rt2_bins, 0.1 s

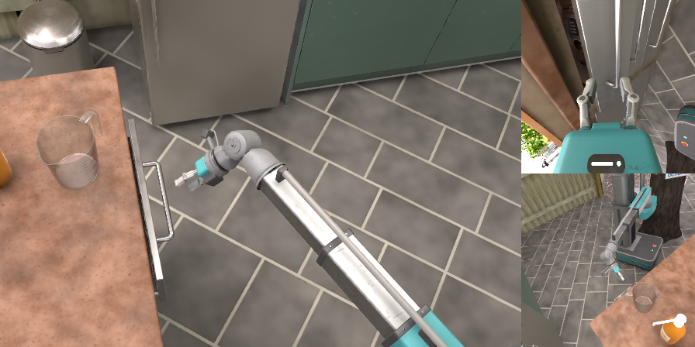R 223 -908 200, 64 -25 -73, -67 27 -69, 34. Camera 573 -318 1504, -35 -34 -87, -81 58 9

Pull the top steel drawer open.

0 128 128 120 128 128 128 132
